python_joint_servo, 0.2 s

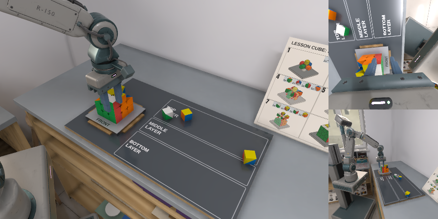R joints -89 12 -70 121 13 55 69, 404 157 907, 1 0 -100, -85 -53 -1, 39. Torso joints 377. Camera 325 -404 1351, 31 70 -65, 92 -40 1
arm.servo_j([-1.546, 0.208, -1.230, 2.108, 0.235, 0.965, 1.207])
arm.gripper.move(0.039)
torso.move(0.377)

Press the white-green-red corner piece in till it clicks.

arm.servo_j([-1.602, 0.188, -1.238, 2.101, 0.210, 0.980, 1.268])
